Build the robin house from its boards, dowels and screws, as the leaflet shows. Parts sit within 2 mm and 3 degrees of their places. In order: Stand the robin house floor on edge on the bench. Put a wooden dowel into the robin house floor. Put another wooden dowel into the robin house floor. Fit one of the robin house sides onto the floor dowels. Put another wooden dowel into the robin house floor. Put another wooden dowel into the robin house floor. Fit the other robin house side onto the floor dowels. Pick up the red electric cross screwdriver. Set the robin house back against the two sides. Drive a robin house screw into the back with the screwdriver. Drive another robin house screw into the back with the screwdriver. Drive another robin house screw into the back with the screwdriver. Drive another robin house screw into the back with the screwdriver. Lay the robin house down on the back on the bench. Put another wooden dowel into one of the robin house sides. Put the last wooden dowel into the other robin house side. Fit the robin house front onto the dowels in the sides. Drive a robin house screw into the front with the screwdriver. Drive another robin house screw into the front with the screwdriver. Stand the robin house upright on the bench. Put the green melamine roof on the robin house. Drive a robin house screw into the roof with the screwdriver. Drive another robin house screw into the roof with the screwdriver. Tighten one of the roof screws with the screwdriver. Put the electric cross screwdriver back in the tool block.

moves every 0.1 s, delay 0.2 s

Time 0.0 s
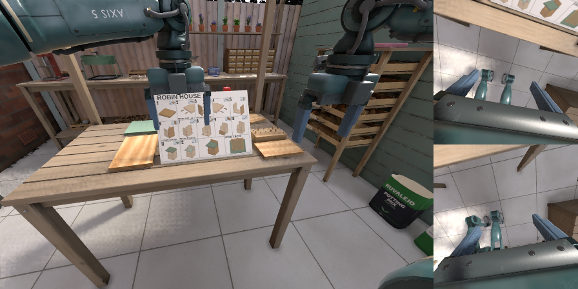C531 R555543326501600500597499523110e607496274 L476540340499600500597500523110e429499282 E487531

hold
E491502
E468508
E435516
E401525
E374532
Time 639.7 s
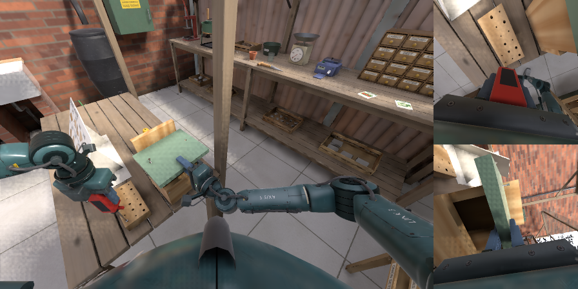C544 R463604337426500567500400499018e576585294 L416610305500600500600500502042e364539252 E500544

L500491500
L500489500
L500488500
L500487500
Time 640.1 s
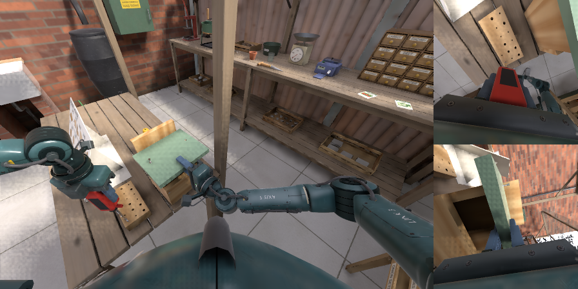C544 R463604337426500567500400499018e576585294 L416607305500600500600500502042e364539252 E500544

L500486500
L500485501
L500485501
L500484500
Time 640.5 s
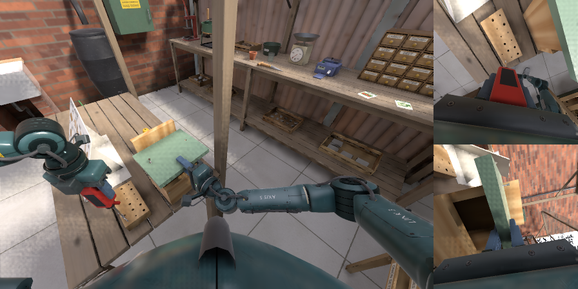C544 R463604337426500567500400499018e576585294 L416601305500600500600500502042e364538251 E500544

L500481501
L506467508500501500500
L511452516
L515447519500502500500e509480527
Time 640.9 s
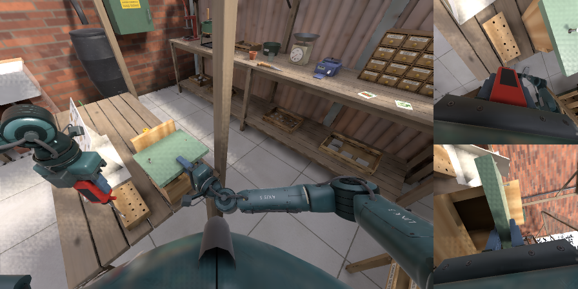C544 R463604337426500567500400499018e576585294 L416594306500600500600500502042e364537250 E500544

L516450520
L516453521500501500500
L518457523500502500500
L521460528
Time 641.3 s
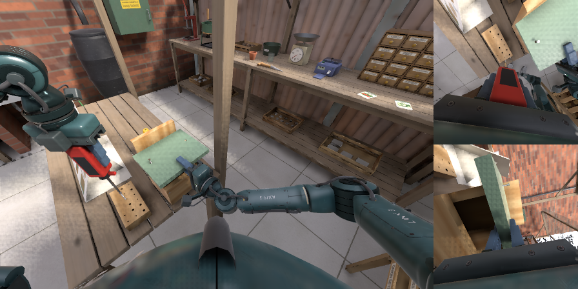C544 R463604337426500567500400499018e576585294 L423573314500600500600500500042e367530261 E500544

L525465531500502500500
L528469534e529477535
L530470537501501500500e533476534
L530472538501501500500e536479532
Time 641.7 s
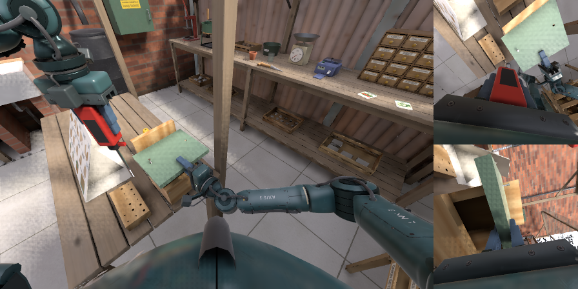C544 R463604337426500567500400499018e576585293 L433557325501600499600499497042e376522275 E500544

L530474537501502500500
L530476537
L530478537501502500500
L530485538
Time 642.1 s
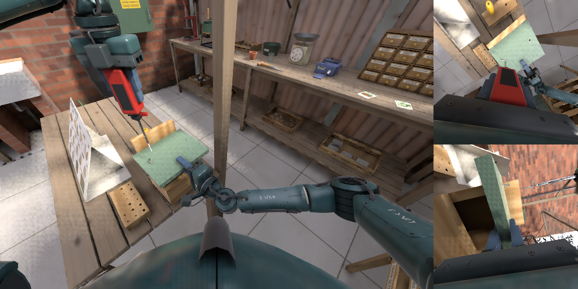C544 R463604337426500567500400499018e576585293 L445545341500600499600500495042e391513289 E500544

L530496537500502500500
L527511535
L525522533501501500500
L519527526501501500500
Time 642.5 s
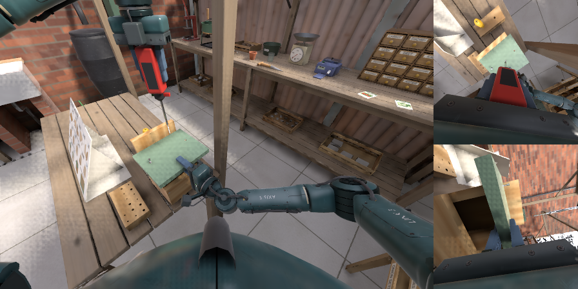C544 R463604337425500567500400499018e576585294 L459540356501600499600499493042e410509300 E500544

L514525518501501500500
L507519510
L503512504
L500505501
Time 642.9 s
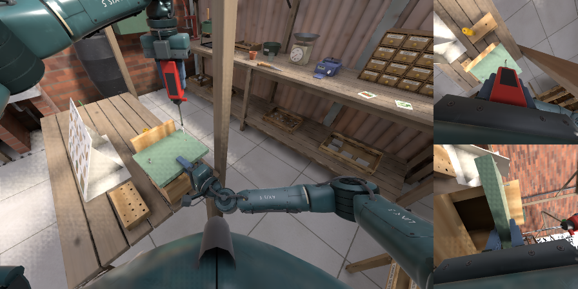C544 R463604337425500567500400499018e576585293 L466551366501600500600499492042e422513306 E500544

hold
hold
hold
hold
L500500498
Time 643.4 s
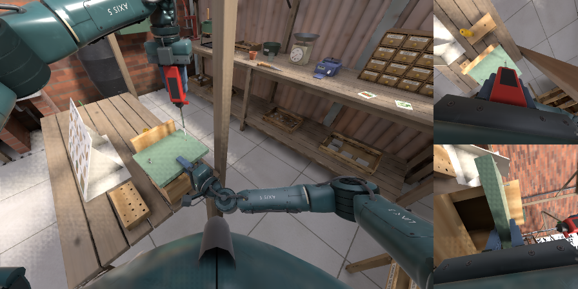C544 R463604337425500567500400499018e576585294 L467553366501600500600499491042e423515307 E500544

L500501496
L500503493
L499504493
L499504495
L500503497
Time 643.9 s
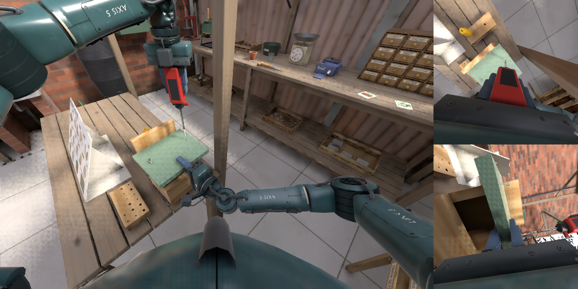C544 R463604337425500567500400499018e576585294 L467554365501600500600499491042e421515306 E500544

hold
hold
hold
hold
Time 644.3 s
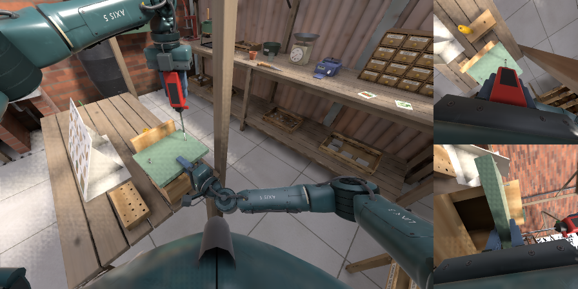C544 R463604337425500567500400499018e576585294 L467556363501600500600499492042e419516306 E500544

hold
L499501500
L500504500
L500507500
L500507500
L499506500
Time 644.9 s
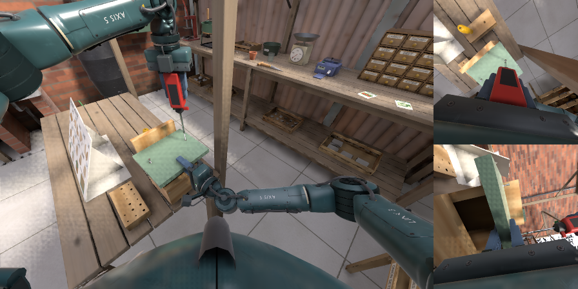C544 R463604337425500567500400499018e576585294 L467557363501600500600499491042e419516306 E500544

L499506500
L500507500
L500507499
L500505499
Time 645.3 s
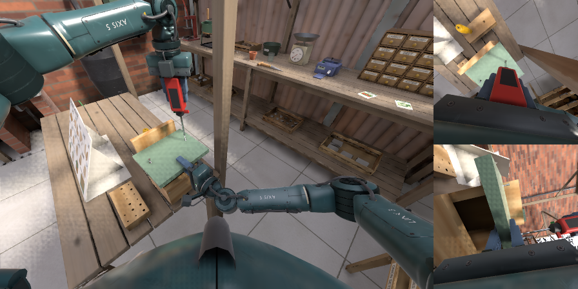C544 R463604337425500567500400499018e576585294 L467560364501600500600499491042e418518306 E500544

L500505500
hold
hold
hold
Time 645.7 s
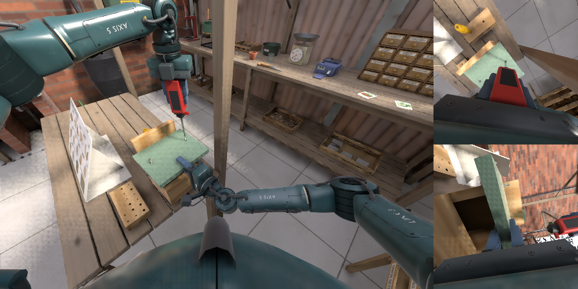C544 R463604338426500567499400499018e576585294 L467561364501600500600499492042e418519307 E500544

hold
hold
L500504500
L500502501
